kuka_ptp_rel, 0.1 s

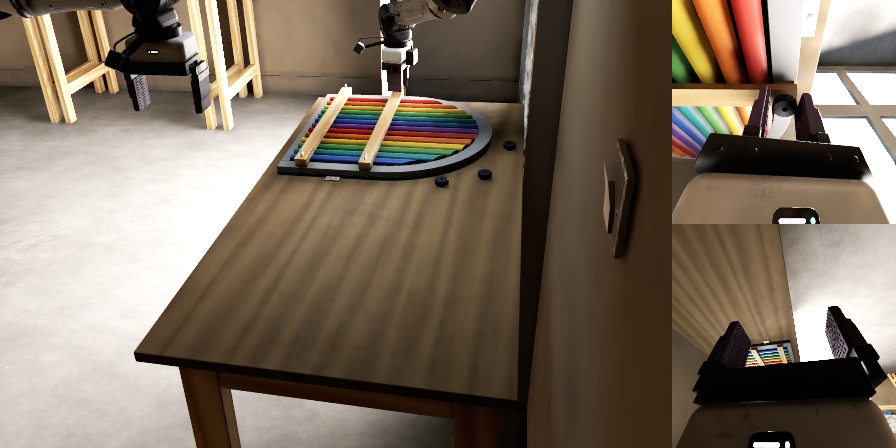R joints 65 7 -85 93 65 -92 84, 443 73 298, 0 0 -100, 0 -100 0, 94. L joints -24 43 -122 87 -46 -70 -139, -341 300 59, 0 0 -100, -99 17 0, 33. Torso joints 618. Base. Camera 1387 595 669, -83 -23 -50, -24 97 -6

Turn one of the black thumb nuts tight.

L: PTP_REL {A1 -1.71, A2 0.72, A3 2.85, A4 0.35, A5 -1.00, A6 1.05, A7 10.60}
